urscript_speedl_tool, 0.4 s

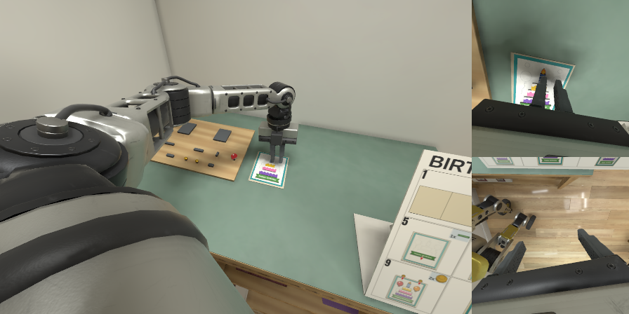R 388 287 -104, 0 100 0, 100 0 -7, 100. L 135 452 466, 8 99 -15, 95 -12 -28, 15. Base. Head 49 44. Camera 1324, 0 69 72, 100 0 0

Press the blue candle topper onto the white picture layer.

speedl(in_tool([0.000, 0.000, 0.000, 0.00, 0.00, 0.00]), a=5) # right
rq_move(24) # right
speedl(in_tool([0.001, -0.001, 0.006, 0.00, 0.00, 0.00]), a=5) # left
rq_move(220) # left
set_base([0.000, 0.000, 0.000])
set_head([0.00, 0.00])
